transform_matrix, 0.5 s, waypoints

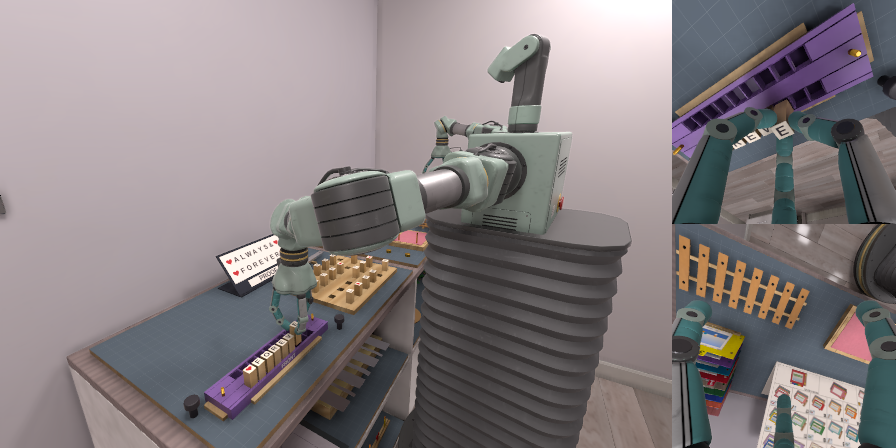R 471 -642 279, 0 0 -100, 0 100 0, 142, tips 0 -82 147, 71 41 147, -71 41 147. L 331 476 85, 1 5 -100, 12 -99 -5, 15, tips 0 14 146, 15 -8 147, -15 -8 147. Base. Camera -131 872 492, 62 -73 -28, -77 -64 -2
right matrix: -1.000 0.002 0.001 0.471 0.002 1.000 0.000 -0.642 -0.001 0.000 -1.000 0.279; gripper: 0.142; thumb: 0.000 -0.082 0.147; index: 0.071 0.041 0.147; middle: -0.071 0.041 0.147
left matrix: 0.992 0.123 0.005 0.331 0.123 -0.991 0.046 0.476 0.011 -0.045 -0.999 0.085; gripper: 0.015; thumb: 0.000 0.014 0.146; index: 0.015 -0.008 0.147; middle: -0.015 -0.008 0.147
base: 0.000 0.000 0.000

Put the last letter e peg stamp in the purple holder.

right matrix: -1.000 0.004 0.007 0.471 0.004 1.000 0.007 -0.642 -0.007 0.007 -1.000 0.279
left matrix: 0.992 0.123 0.005 0.331 0.123 -0.991 0.046 0.477 0.010 -0.045 -0.999 0.067; gripper: 0.001; thumb: 0.000 0.010 0.144; index: 0.004 -0.005 0.142; middle: -0.004 -0.006 0.142
